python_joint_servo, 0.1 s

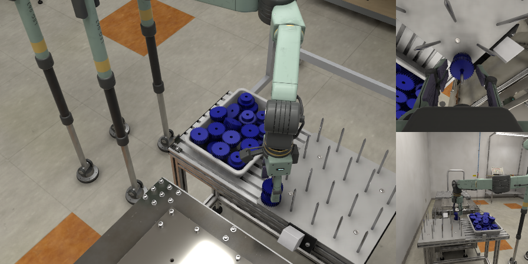R joints -7 89 96 83 91 83 77, 708 -331 74, 0 0 -100, 46 -89 0, 61. Torso joints 540. Base. Camera 834 -974 1016, -30 59 -75, 91 40 -4
arm.servo_j([-0.121, 1.545, 1.684, 1.449, 1.587, 1.452, 1.337])
arm.gripper.move(0.061)
torso.move(0.540)
base.move(0.000, 0.000, 0.000)

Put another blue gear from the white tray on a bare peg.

arm.servo_j([-0.123, 1.557, 1.674, 1.453, 1.576, 1.463, 1.336])
